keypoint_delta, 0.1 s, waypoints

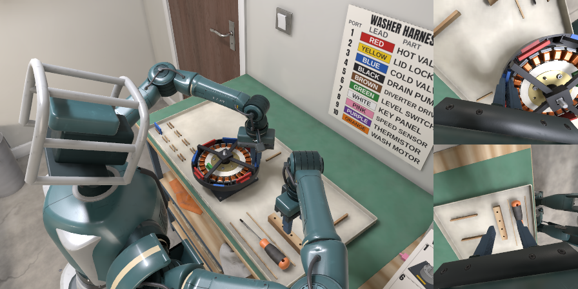R 146 721 487, -1 100 1, -83 0 -56, 46. L 72 779 772, 0 100 0, -98 0 19, 5. Base. Camera 878, -5 67 74, 100 7 0

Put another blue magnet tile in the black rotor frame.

R501500499499500501499500501 L500500500487500502513500497 B500500500
